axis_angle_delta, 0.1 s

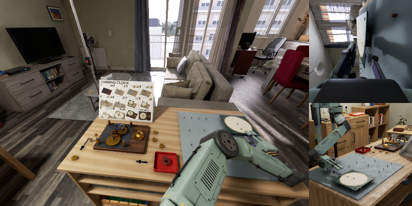R 611 -658 51, 95 -26 -19, -19 5 -98, 28. Base. Camera 243 -14 607, 82 -13 -56, -16 -99 0

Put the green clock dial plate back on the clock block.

position: 0.3 0.0 -0.1; rotation: 0.29 0.91 0.31 0.1
base: 0.0 0.0 0.0
